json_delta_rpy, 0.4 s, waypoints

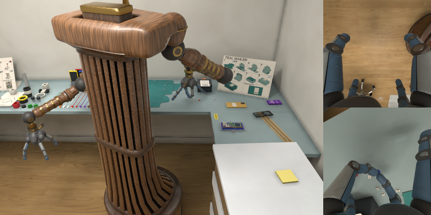R 621 -55 815, 1 0 -100, 60 80 0, 3, tips 0 -11 163, 141 0 162, 0 11 163, -138 0 165. L -333 622 662, 0 0 -100, 96 -27 0, 195, tips 0 110 179, 110 0 179, 0 -110 179, -110 0 179. Base. Camera -1053 -931 1866, 70 48 -52, 54 -84 -4

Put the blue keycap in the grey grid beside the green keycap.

{"right": {"position": {"x": -47.9, "y": -111.0, "z": 1.7}, "rotation": {"roll": -0.2, "pitch": 0.6, "yaw": -23.2}, "grip": 0.00, "thumb": {"thumb_x": 0.0, "thumb_y": 1.2, "thumb_z": -0.9}, "index": {"index_x": 0.4, "index_y": 0.0, "index_z": 0.1}, "middle": {"middle_x": 0.0, "middle_y": -3.1, "middle_z": -1.8}, "ring": {"ring_x": -2.1, "ring_y": 0.0, "ring_z": -2.2}}, "left": {"position": {"x": -0.1, "y": -0.5, "z": 0.5}, "rotation": {"roll": 0.1, "pitch": 0.1, "yaw": 0.0}}}
